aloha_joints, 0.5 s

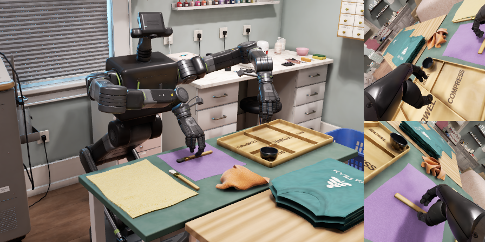R joints 108 21 -101 121 56 -87 104, 448 -7 32, 0 0 -100, 100 0 0, 22, tips 15 28 124, 23 65 126, 7 65 126, -10 40 65, -21 39 59. L joints 140 68 -123 109 99 -54 8, 513 297 130, 0 1 -100, -87 50 0, 43, tips 15 -18 124, 23 -76 125, 6 -76 125, -10 -40 66, -21 -39 60. Torso joints 173. Base. Camera 1704 -1001 738, -76 56 -34, 59 81 1
[2.451, 1.194, -2.152, 1.897, 1.737, -0.935, 0.135, 0.45, 0.015, -0.018, 0.124, 0.023, -0.076, 0.125, 0.006, -0.076, 0.125, -0.010, -0.040, 0.066, -0.021, -0.039, 0.060, 1.889, 0.360, -1.757, 2.114, 0.979, -1.521, 1.811, 0.23, 0.015, 0.028, 0.124, 0.023, 0.065, 0.126, 0.007, 0.065, 0.126, -0.010, 0.040, 0.065, -0.021, 0.039, 0.059, 0.173, 0.000, 0.000, 0.000]

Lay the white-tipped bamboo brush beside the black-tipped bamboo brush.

[2.448, 1.194, -2.154, 1.895, 1.737, -0.932, 0.133, 0.45, 0.015, -0.017, 0.124, 0.023, -0.076, 0.125, 0.006, -0.076, 0.125, -0.010, -0.040, 0.066, -0.021, -0.039, 0.060, 1.941, 0.717, -1.703, 2.029, 1.239, -1.029, 0.840, 0.23, 0.015, 0.027, 0.124, 0.023, 0.065, 0.126, 0.007, 0.065, 0.126, -0.010, 0.040, 0.065, -0.021, 0.039, 0.059, 0.173, 0.000, 0.000, 0.000]
